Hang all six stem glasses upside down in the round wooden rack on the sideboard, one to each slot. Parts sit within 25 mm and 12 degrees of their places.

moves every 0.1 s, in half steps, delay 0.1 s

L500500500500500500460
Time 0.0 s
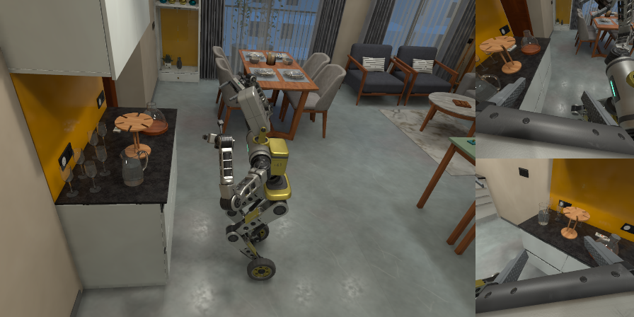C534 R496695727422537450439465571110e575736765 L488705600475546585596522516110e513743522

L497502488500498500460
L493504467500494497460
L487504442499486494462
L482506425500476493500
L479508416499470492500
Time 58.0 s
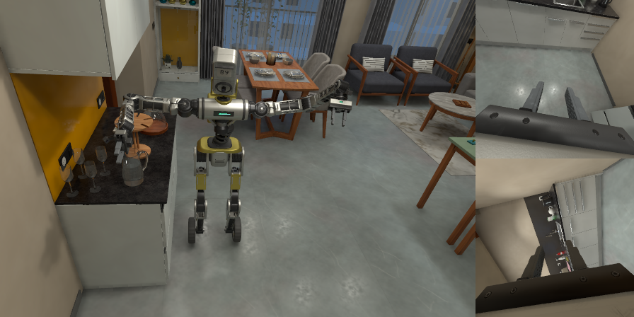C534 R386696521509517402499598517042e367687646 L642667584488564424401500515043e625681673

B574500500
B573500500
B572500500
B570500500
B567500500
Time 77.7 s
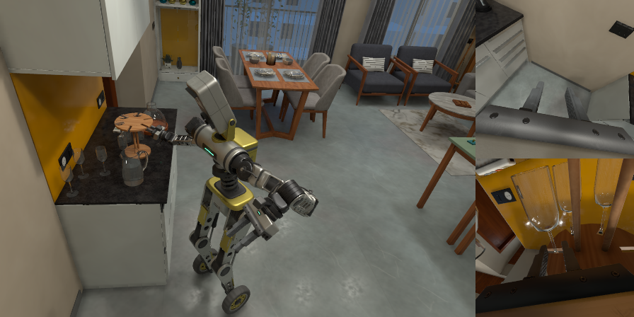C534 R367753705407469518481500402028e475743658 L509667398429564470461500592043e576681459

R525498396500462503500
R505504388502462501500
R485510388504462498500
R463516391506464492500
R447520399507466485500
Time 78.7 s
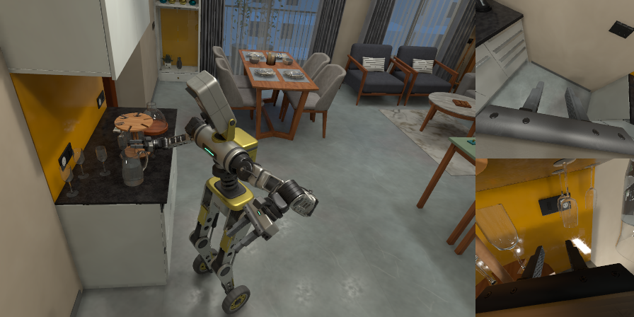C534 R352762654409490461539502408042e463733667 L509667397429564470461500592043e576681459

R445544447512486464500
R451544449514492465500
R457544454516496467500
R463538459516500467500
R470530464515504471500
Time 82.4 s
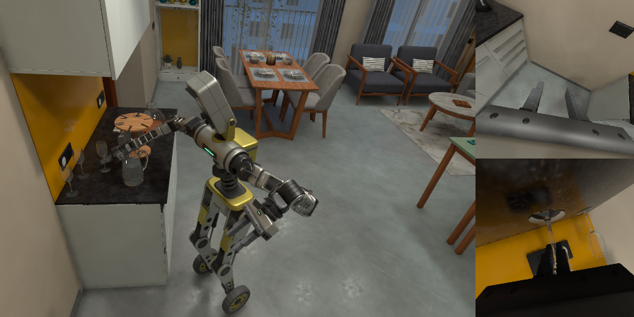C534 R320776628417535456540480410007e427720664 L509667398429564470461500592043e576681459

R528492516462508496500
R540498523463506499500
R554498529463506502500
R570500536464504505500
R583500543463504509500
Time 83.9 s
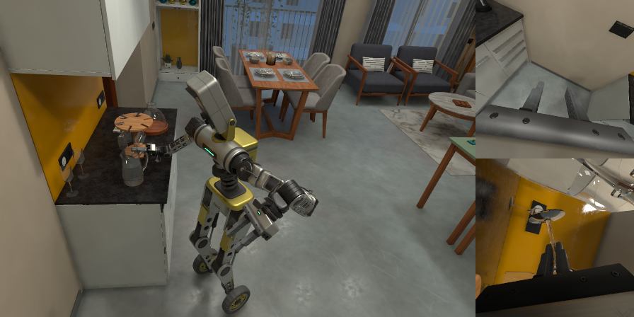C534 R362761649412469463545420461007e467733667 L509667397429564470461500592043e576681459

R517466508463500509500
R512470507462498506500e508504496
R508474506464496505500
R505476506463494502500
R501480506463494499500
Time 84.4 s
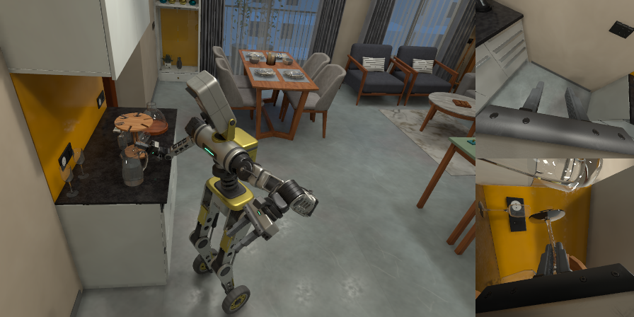C534 R366753651415453476550414491007e469735665 L509667397429564470461500592043e576681459

R499482504464494498500
R496486505464492498500
R495488506464492498500
R492490504464492495500
R492490504464492495500
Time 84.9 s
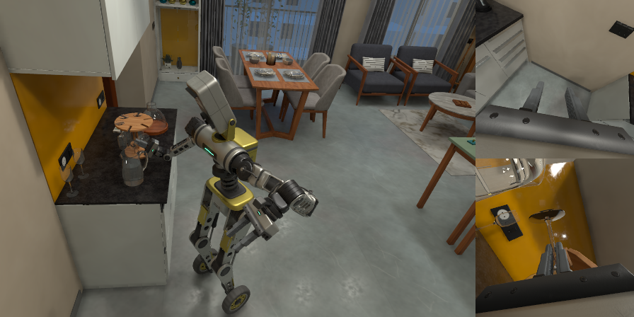C534 R365749653415449488548415524007e470735665 L509667398429564470461500592043e576681459

R489492504464492495500
R488492506464492495500
R486494505464490495500
R488494503464490495500
R486496505465492496500
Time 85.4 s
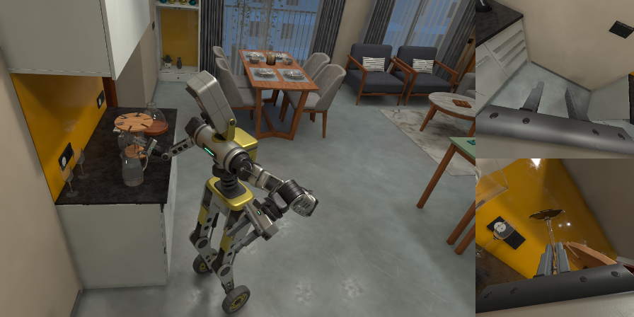C534 R362747654413451498540427555007e470736665 L509667397429564470461500592043e576681459

R485496506465492496500
R485496506464492498500
R485496506462492496500
R485498506464492498500
R485498506463490499500
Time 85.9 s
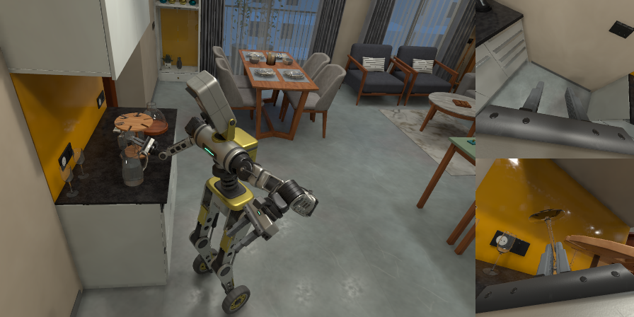C534 R358746655411455507532448579007e469737664 L509667397429564470461500592043e576681459

R482498507464490500500
R482498507464490500500e486498502
R484498508464492500500e486498502
R485498506463492502500
R486500505466490502500
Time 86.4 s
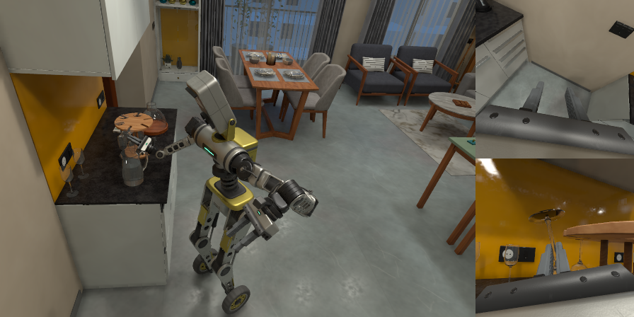C534 R353746657410459514525478594007e466737664 L509667398429564470461500592043e576681459

R488502503470492502500
R490504503479494501500
R493504500486496502500
hold
R498502499497500500500
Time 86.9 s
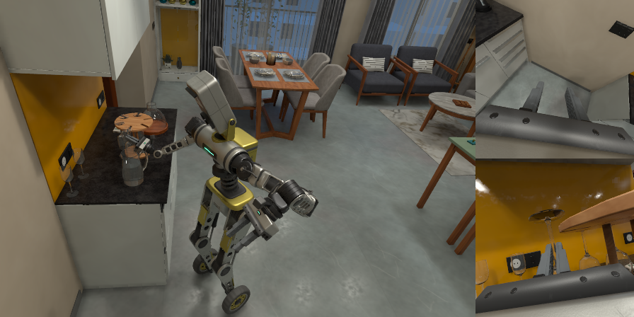C534 R351747658410460517519499598007e464738663 L509667398429564470461500592043e576681459

hold
hold
hold
R499498504
R499496512
R499496522499502502500
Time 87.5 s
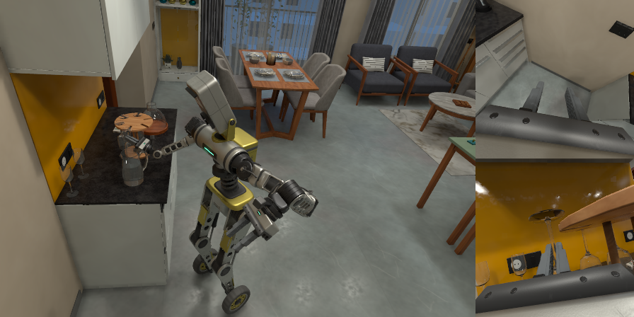C534 R350747658410461517519500598007e464738663 L509667397429564470461500592043e576681459

R501498528499504502500
R500498533500506500500
R500500533500506500500
R500504530500504500500
R500504526500504500500
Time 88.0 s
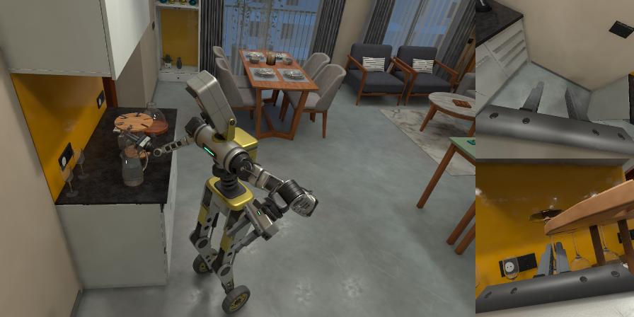C534 R350747666411460521523500597007e464737664 L509667397429564470461500592043e576681459

R501506518
R501508511
R500508503
R500506500500500500521
hold
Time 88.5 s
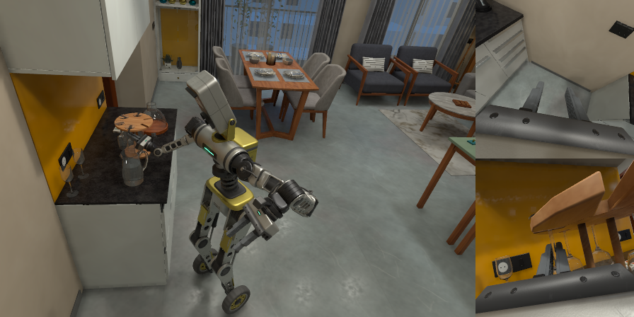C534 R350749669411460522524500597009e463737664 L509667398429564470461500592043e576681459

R500502500
hold
hold
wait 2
R511504499
R524510495
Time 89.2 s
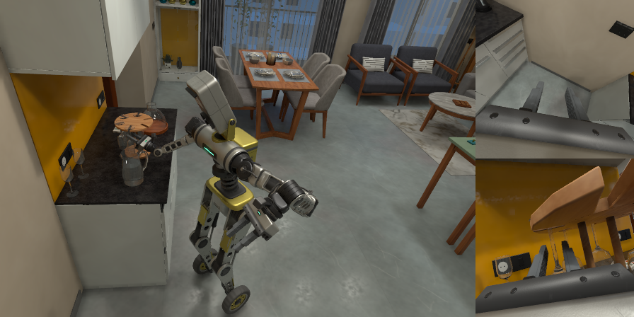C534 R351749669411460522524500597028e464737664 L509667397429564470461500592043e576681459

R535516491
R543520487
R550520488499502502500
R557516488499504504500e536500495
R575504487499510512500
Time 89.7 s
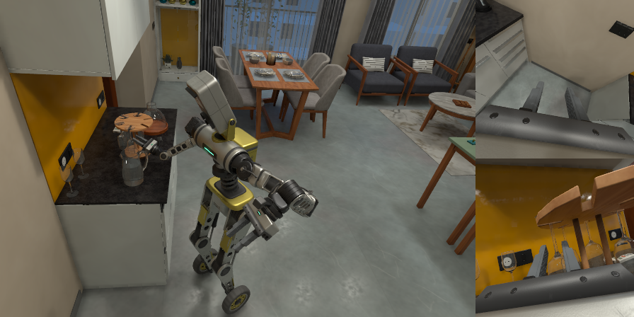C534 R363754666412459524526501597028e472738663 L509667397429564470461500592043e576681459

R592490485497516520514
R599474480495520526500
R594464474494520528500
R579454463495518526500
R561448454497516520500
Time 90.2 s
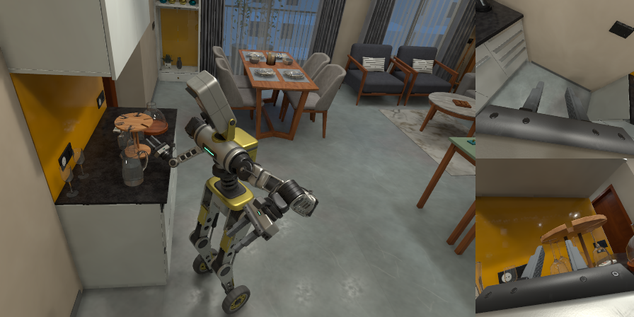C534 R387747660427444539540512591042e488742654 L509667397429564470461500592043e576681459

R539440446499512514500
R520436445501508506500
R496430446502502497500e508498496
R474426452504498488500e498496506
R451424462505496481500e483500512
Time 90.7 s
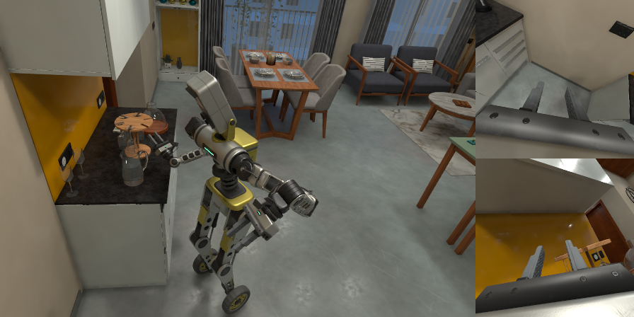C534 R390729646431443543545513588042e493743650 L509667397429564470461500592043e576681459

R435426473505492476500
R423434486504488475500
R416442501501484476500
R419454513502478481500
R429466524501474486500
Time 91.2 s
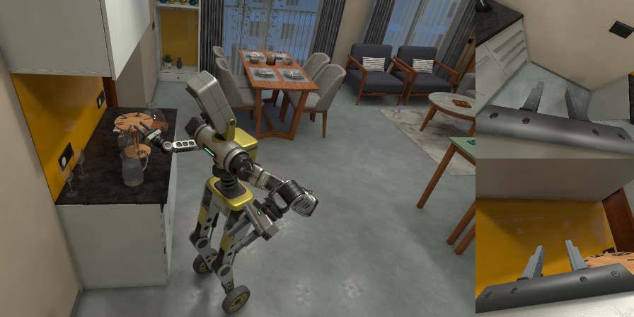C534 R371712644416457532535502594042e482742657 L509667397429564470461500592043e576681459

R446480531499478492500
R466488532500486497500e493490510
R484496521501494498500e501506496
R495500509
hold
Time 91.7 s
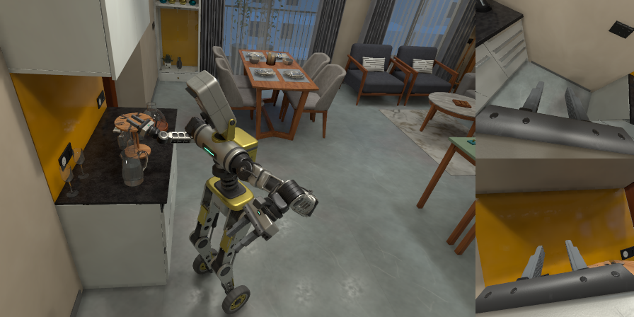C534 R362709649411460522524500597042e479738661 L509667397429564470461500592043e576681459

hold
L514498501498494496500
L532498502499488492500
L544500506500482487500e508512503
L548506507498480486500e519504515
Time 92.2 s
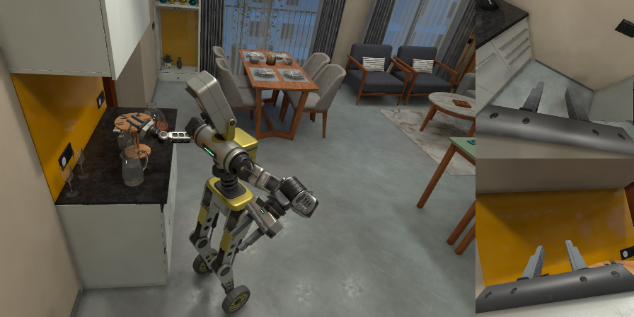C534 R362709649411460522524500597042e479738661 L515667398435567465454503589043e577683459

L539514505496482489500e530498526
L530524503495486494500e541494539
L523532503494488498500
L521552499493486502500
L516576495491484505500
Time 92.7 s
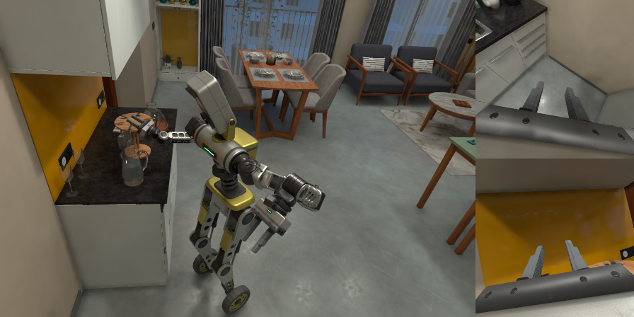C534 R362709649411460522524500597042e479738661 L523675399444568452442510581043e588681471

L510594487490484510500
L501600478489486514500
L493600470489488514500
L485596463491488515500
L477592457493490515500
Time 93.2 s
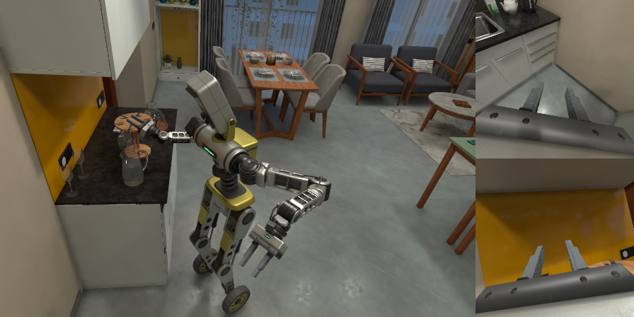C534 R362709649411460522524500597042e479738661 L522700392444556439431509572043e596683482

L473588454496492515500
L471580452496494512500
L473570456498496509500
L477554465499498504500
L482540474499498502500
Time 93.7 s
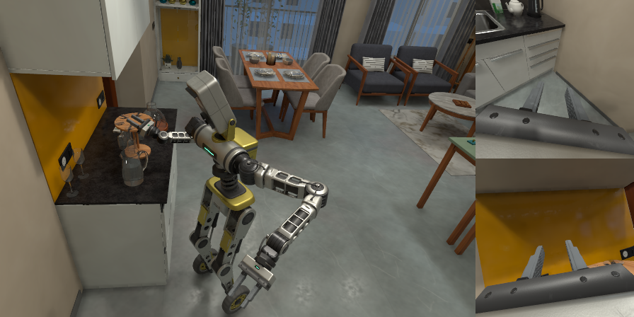C534 R362709649411460522524500597042e479738661 L515720381442549435427504569043e591685474

L490522487
L495508496
hold
hold
hold
B500500498
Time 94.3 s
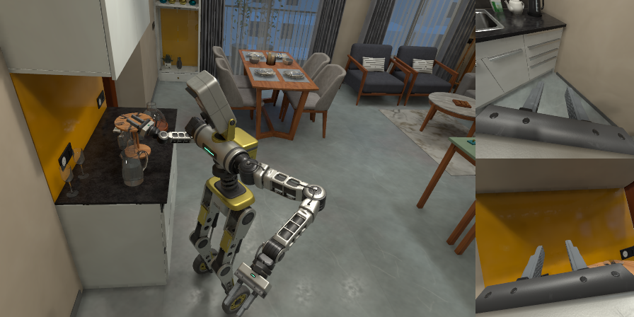C534 R362709649411460522524500597042e479738661 L514723379442548434427504568043e589686472

B500500493
B500500487
B500500481
B500500475
R502500501 L498500499 B500500468
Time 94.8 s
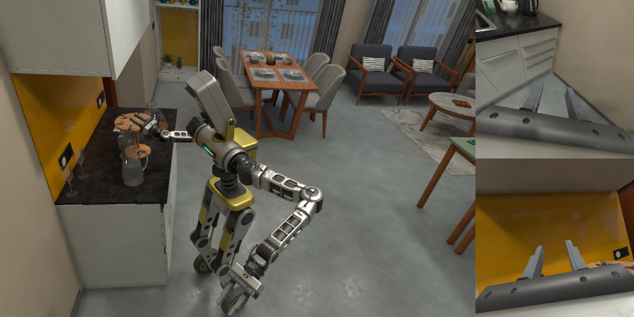C534 R367709657412460527530500596042e484738662 L504723379439548438431504572043e584686467

B500500463
B500500458
R499500502 B500500452
L499500502 B500500447
R502500501 B500500442
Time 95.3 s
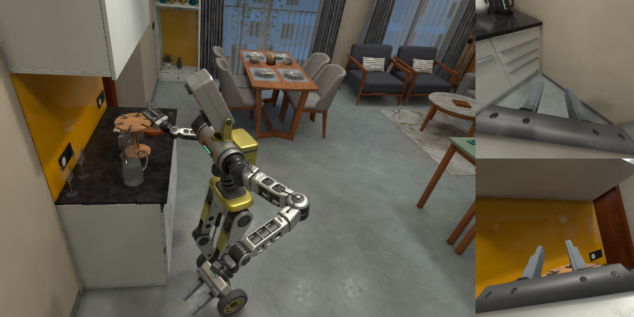C534 R384709679418460541545500589042e500738664 L472723382429548449443504582043e566686456

B500500438
B500500434
L497500500 B500500430
B500500427
B500500424
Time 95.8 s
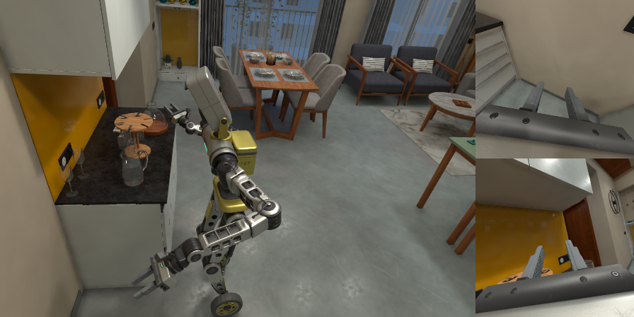C534 R415709706431460560566500576042e525738662 L427723396419548468466504594043e536686444

B500500421
R502500501 B500500418
B500500416
B500500415
B500500414
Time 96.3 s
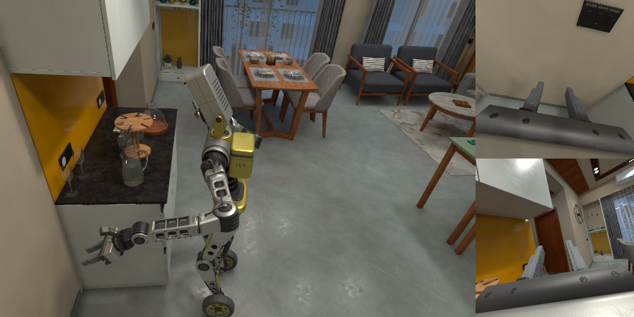C534 R461709727452460578585500552042e552738652 L379723428413548494495504600043e498686441

B500500413
B500500412
B500500413
B500500414
B500500415
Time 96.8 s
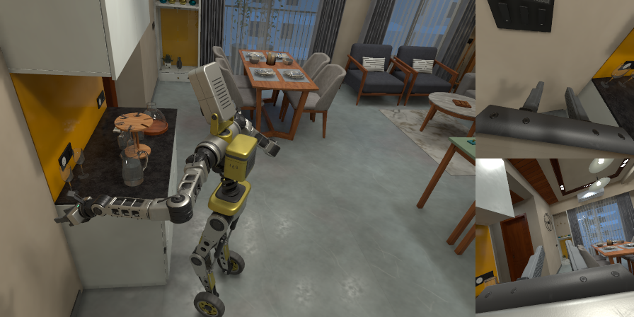C534 R514709733479460589597500522042e577738633 L341723476415548522527504596043e458686450

B500500416
B500500418
B500500420
B500500423
B500500426
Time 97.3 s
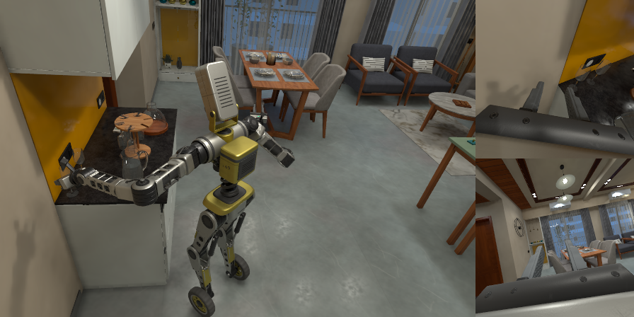C534 R563709723507460591600500492042e593738609 L321723529426548546555504583043e425686470

B500500430
R499500502 B500500433
B500500437
B500500442
L501500498 B500500447
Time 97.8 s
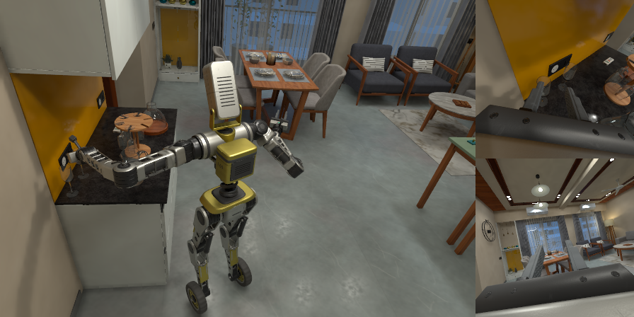C534 R599709705529460587595500468042e601738587 L317723575439548563573504568043e403686493

L500500497 B500500452
B500500457
B500500462
R499500502 B500500468
L501498498 B500500474
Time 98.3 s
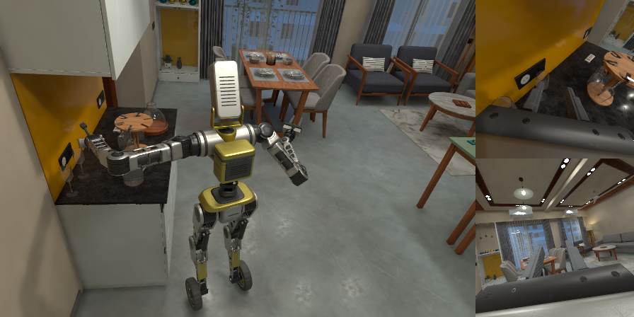C534 R619709689542460581589500454042e602738572 L321723604450548571583505556043e393686509

B500500480
B500500486
R497500500 L500500497 B500500492
hold
L498500499
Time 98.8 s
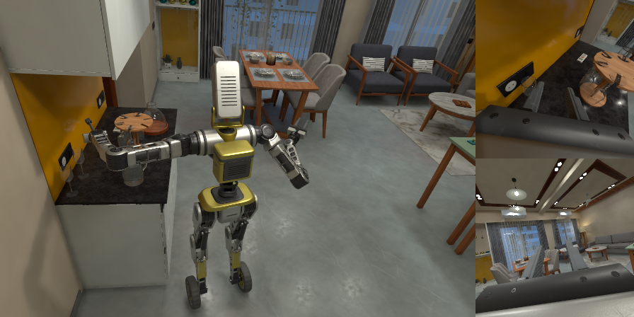C534 R624709683546460579587500450042e602739568 L323723612453548574586504552043e391686514

hold
hold
L495516486501498498500
L489532471502496494500
L486550456503492487500
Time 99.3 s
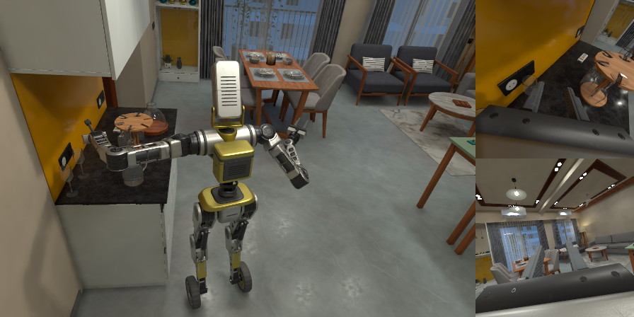C534 R624709684546460579587500450042e603739568 L321726609453549573585502553043e391686513

L486562449504488485500
L492574451506484489500
L495574461508482496500
L495556476507484500500
L498538493505488504500
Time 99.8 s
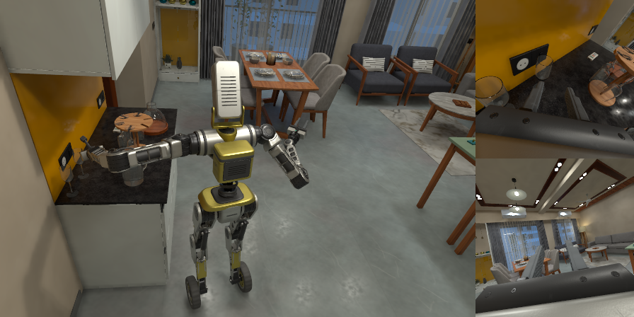C534 R624709683546460579587500450042e603739568 L319743598446548570577493564043e392684513

L499530504503492502500
L499528504502492501500
L496524499502492504500
L498528499502494504500
L494538508502490504500
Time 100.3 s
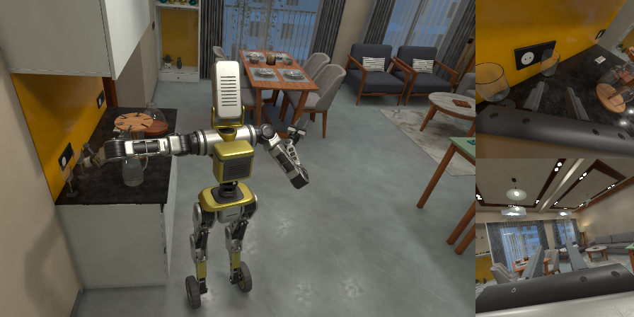C534 R624709684546460579587500450042e602739568 L319750599440544567572494569043e387679520

L486562522500480507500
L478582531500470510500
L470588535500468513500
L462578536502472514500
L458564538503478512500
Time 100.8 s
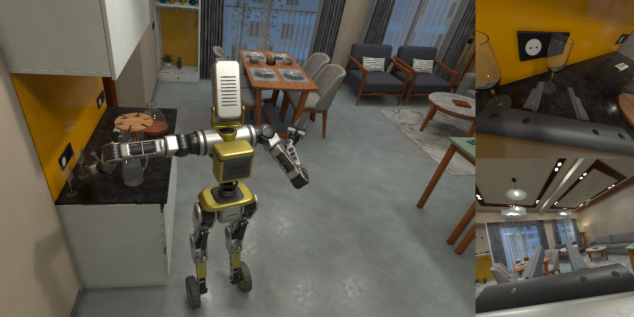C534 R624709684546460579587500450042e602739568 L312769607423537551555499584043e379697535

L462550534503484510500
L468530526502490507500
L478514516
L487506510
L494504505
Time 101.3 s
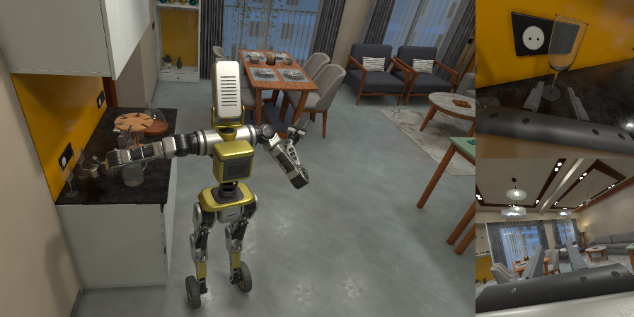C534 R624709684546460579587500450042e603739568 L305777612417533545548500588043e379709545

hold
hold
hold
L483504512
L463512522
L454516527
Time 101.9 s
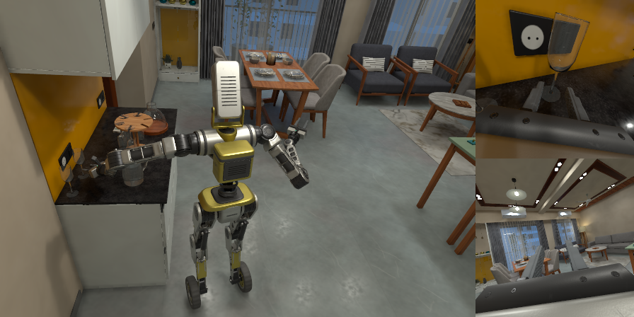C534 R624709683546460579587500450042e603739568 L302778614417533545548500588043e379712548

L455518526
L456516524
L461516521
L472512516
L483506509
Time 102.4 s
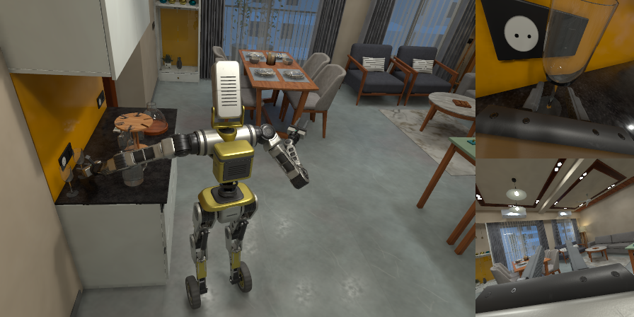C534 R624709684546460579587500450042e603739568 L290783621417533545548500588043e381722560

L490502503
L497502500
hold
L502500501500500500460
L500500500500500500460
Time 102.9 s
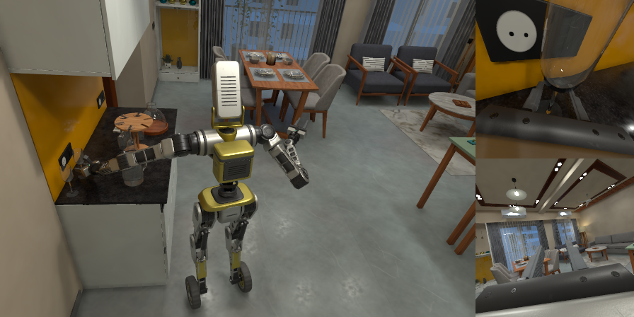C534 R624709684546460579587500450042e603739568 L289783621417533545548500588043e382723562

L500500500500500500469
L500500500
hold
hold
L503482500501500498500
L504462501505500496500
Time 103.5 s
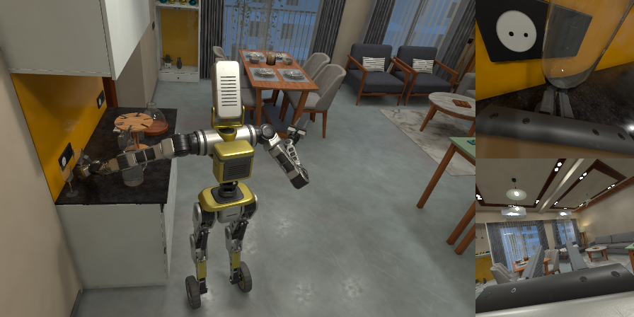C534 R624709684546460579587500450042e603739568 L289783622417533545548500588007e381722561

L513440503513502493500
L525432510521506486500
L533426513529506482500
L539424515531506479500
L542426517533506477500
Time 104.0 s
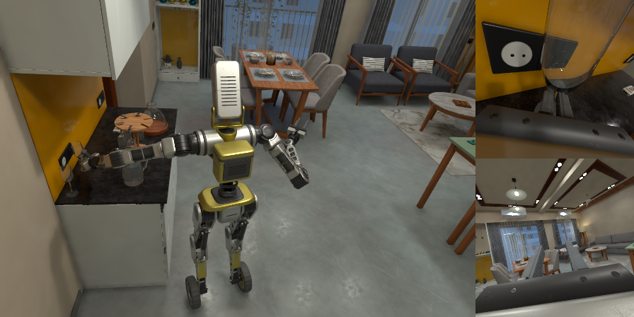C534 R624709684546460579587500450042e602739568 L295767624422533554549479584007e378708547

L544428519533506477500
L547432518531504479500
L550432521531504479500
L554434521533504477500
L557436524531502476500
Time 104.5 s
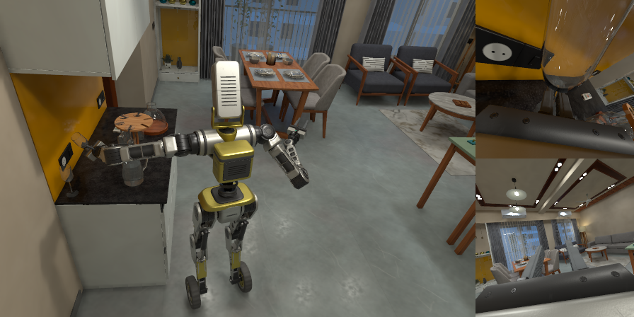C534 R624709684546460579587500450042e602739568 L307748629432530566545446571007e379696537

L560438526530502478500
L564438529530500478500
L568444530531500476500
L570446531531500476500
L573450533530500478500
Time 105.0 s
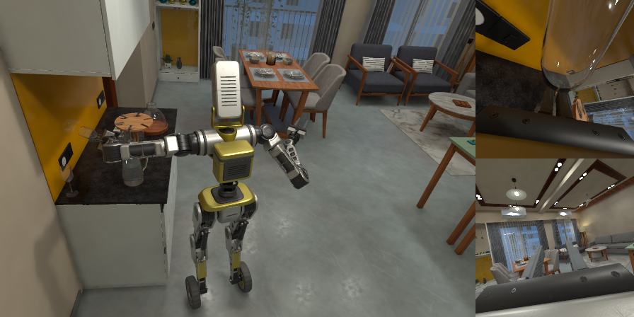C534 R624709684546460579587500450042e602739568 L324732636438524574530420551007e380690532

L576456533530498478500
L577462534531498476500
L579466535531498476500
L579472535531498476500
L579476535528498476500
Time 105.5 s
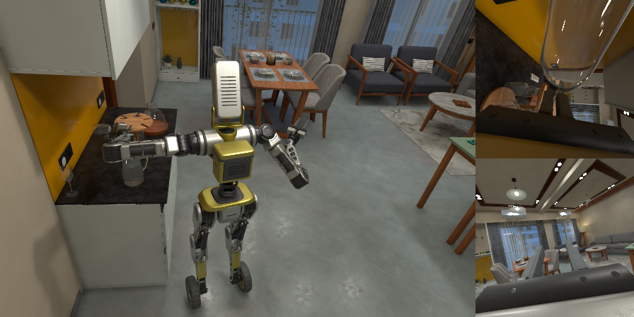C534 R624709684546460579587500450042e602739568 L345722645441515579510404526007e380691533

L580482537528500476500
L579486538530500475500
L578492537530498475500
L576496539530498475500e491544554
L575502537530498475500
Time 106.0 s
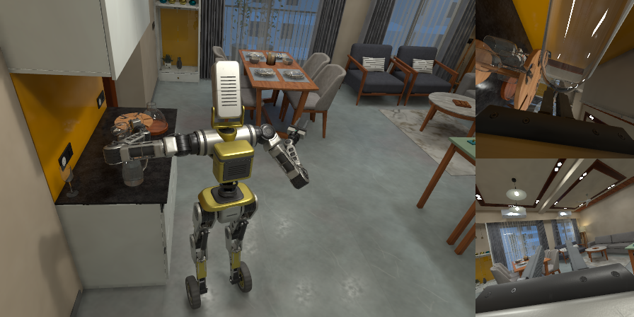C534 R624709684546460579587500450042e603739568 L366718655442507581487401499007e377701544

L572504541530498478500
L568512540528498476500
L564514542530500475500
L561518542531500476500
L555522543530498478500
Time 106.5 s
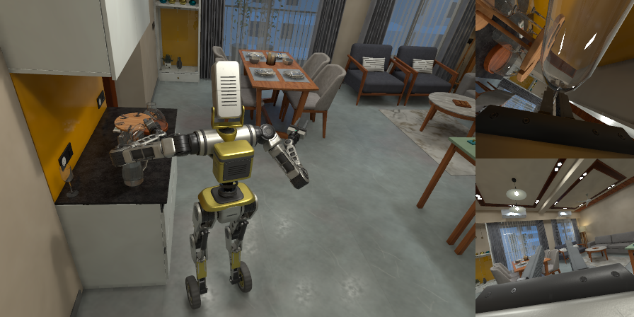C534 R624709684546460579587500450042e603739568 L384720666441498581465411472007e380717561

L550528543530498478500e533560566
L543530546530498478500
L536532548530500478500
L531536549530500478500
L523536548531500479500
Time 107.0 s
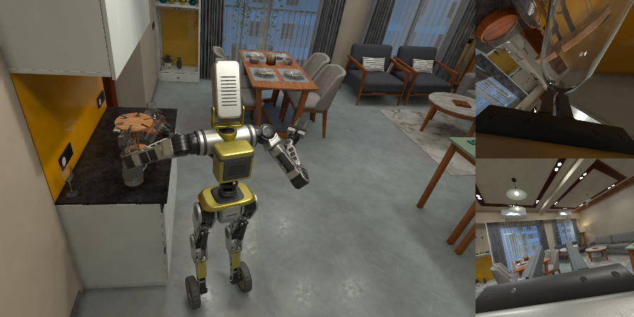C534 R624709684546460579587500450042e603739568 L396728678439487578449431448007e390733577

L515538549531500479500
L505536549531500479500
L498534549531502479500
L489530550533502480500e540514543
L481528551533502480500e537508546
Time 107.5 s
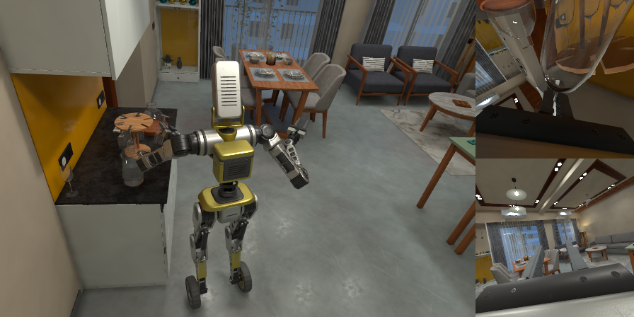C534 R624709684546460579587500450042e602738568 L397738691435477572438461432007e402741589

L470524552533502477500
L459524554531504479500
L449520554527504481500
L445520551523504483500
L452514539516502489500
